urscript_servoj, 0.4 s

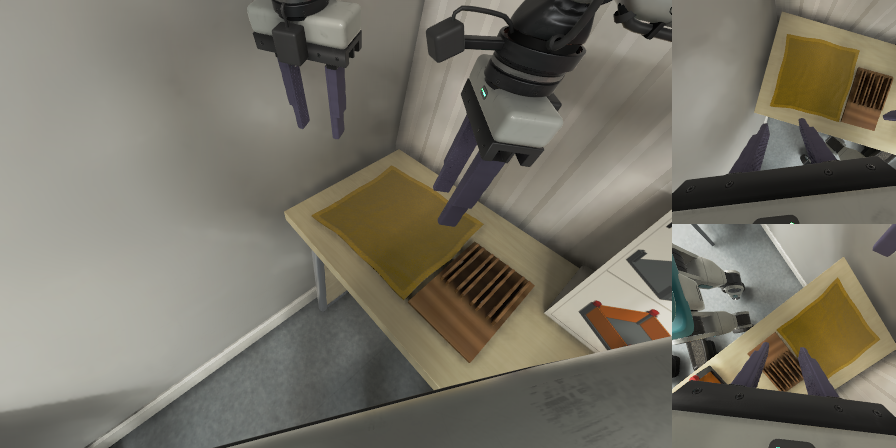R joints 108 60 -88 121 -73 95 -8, 371 -226 290, 3 8 -100, 95 -33 0, 55. L joints 114 -6 -105 52 -63 82 17, 547 -75 324, 13 -11 -99, -63 -78 0, 55. Torso joints 362. Base. Head -12 52. Camera 141 -15 575, 61 -13 -78, -21 -98 0
servoj([1.8779, 1.0495, -1.5395, 2.1115, -1.2664, 1.6606, -0.1458]) # right
rq_move(145) # right
servoj([1.9945, -0.1068, -1.8318, 0.9095, -1.1030, 1.4394, 0.2887]) # left
rq_move(145) # left
set_torso([0.362])
set_base([0.000, 0.000, 0.0000])
set_head([-0.2105, 0.9047])

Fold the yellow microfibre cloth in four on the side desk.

servoj([1.8788, 1.0549, -1.5379, 2.1161, -1.2639, 1.6615, -0.1458]) # right
servoj([1.9967, -0.1097, -1.8311, 0.9097, -1.1024, 1.4412, 0.2921]) # left
set_base([0.095, -0.006, -0.1555])
set_head([-0.2106, 0.9060])
